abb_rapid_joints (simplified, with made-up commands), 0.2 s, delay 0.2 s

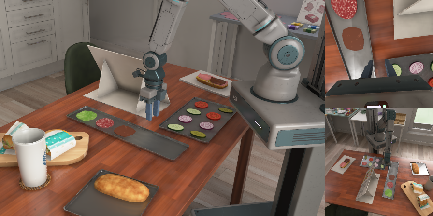R joints 13 45 -8 119 19 17 8, 461 -146 65, 0 0 -100, -71 -70 0, 34. Torso joints 558. Base. Camera 700 1059 717, -20 -87 -45, -98 20 5
MoveAbsJ [13.4,44.7,-7.8,119.3,18.9,17.3,8.2], v10, fine, tool0;
g_MoveTo 34.3;
Set_torso [558.1];
Set_base [0.0,0.0,0.0];

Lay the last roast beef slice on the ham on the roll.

MoveAbsJ [8.7,53.6,-10.6,99.9,18.2,28.3,13.2], v400, fine, tool0;
Set_base [-0.1,-0.1,0.0];
